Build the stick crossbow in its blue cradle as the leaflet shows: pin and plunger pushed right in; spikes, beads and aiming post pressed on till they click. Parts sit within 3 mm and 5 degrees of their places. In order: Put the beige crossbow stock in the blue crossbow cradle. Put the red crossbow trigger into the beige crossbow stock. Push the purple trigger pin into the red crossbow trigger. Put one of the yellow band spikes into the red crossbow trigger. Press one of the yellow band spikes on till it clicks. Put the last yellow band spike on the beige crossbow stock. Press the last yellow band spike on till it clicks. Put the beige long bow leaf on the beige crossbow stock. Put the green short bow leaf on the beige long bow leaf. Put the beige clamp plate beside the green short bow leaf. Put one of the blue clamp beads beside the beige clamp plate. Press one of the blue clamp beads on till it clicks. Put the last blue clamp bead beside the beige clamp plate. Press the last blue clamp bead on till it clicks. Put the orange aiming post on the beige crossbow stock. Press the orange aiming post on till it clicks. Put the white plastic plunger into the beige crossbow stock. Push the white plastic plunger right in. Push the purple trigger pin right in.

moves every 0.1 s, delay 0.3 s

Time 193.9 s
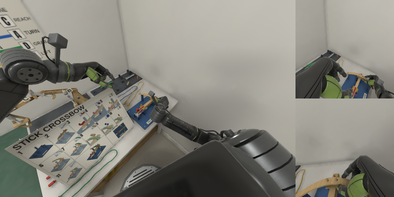C548 R516631361464568564586496551007t517530624i515560625m507544566r490542559l478541553e577619284 L461563331566575506508500400019t515477624i515429626m506457574r490460566l479461560e383564255 E476549

R500502499
hold
hold
hold
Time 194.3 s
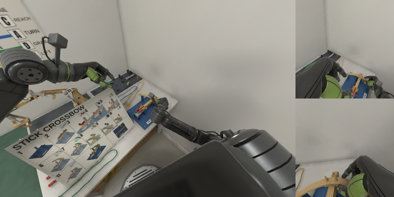C548 R516634361464568564586496551007t517530624i515560625m507544566r490542559l478541553e577620283 L461563331566575506508500400019t515477624i515429626m506457574r490460566l479461560e383564255 E476549

Rt500504499i501496499m500500501r500500501
Rt500501500i500499500m500500501r500500501
Rt500499500i500501500m500500499r500500499
R500499499t500497500i500503500m500500499r500500499
Rt500495500i500505500
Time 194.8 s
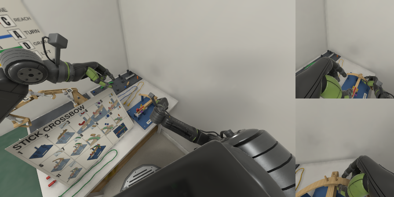C548 R516634361464568564586496551008t517530624i516561626m507544566r490542559l478541553e577620283 L461563331566575506508500400019t515477624i515429626m506457574r490460566l479461560e383564255 E476549

Rt499495500i499507500m500500502r500500502l500499502
Rt498498500i499505500r500501503l500499504
Rm500498505r500501504
Rr500500502l501499505
Rm499499504r500500502l501499504
